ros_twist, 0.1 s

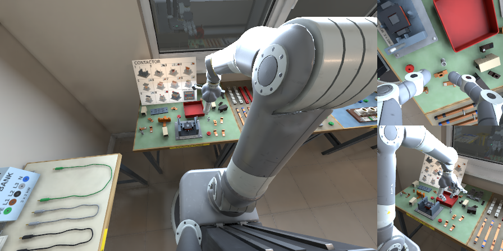R 510 6 142, 5 -1 -100, 92 -39 5, 29, tips 0 -28 176, 30 124 157, 0 24 178, -30 121 161. Base. Head -3 56. Camera 11 152 703, 56 -3 -83, -6 -100 0

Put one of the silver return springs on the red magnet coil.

twist: {linear: {x: 0.034, y: -0.057, z: -0.174}, angular: {x: -0.03, y: -0.09, z: -0.37}}
gripper: {position: 0.022}
thumb: {thumb_x: 0.000, thumb_y: 0.038, thumb_z: -0.012}
index: {index_x: 0.000, index_y: -0.017, index_z: 0.026}
middle: {middle_x: 0.000, middle_y: -0.078, middle_z: -0.026}
ring: {ring_x: 0.000, ring_y: -0.013, ring_z: 0.002}
cmd_vel: {linear: {x: 0.000, y: 0.000}, angular: {z: 0.00}}
head: {pan: 0.00, tilt: 0.00}
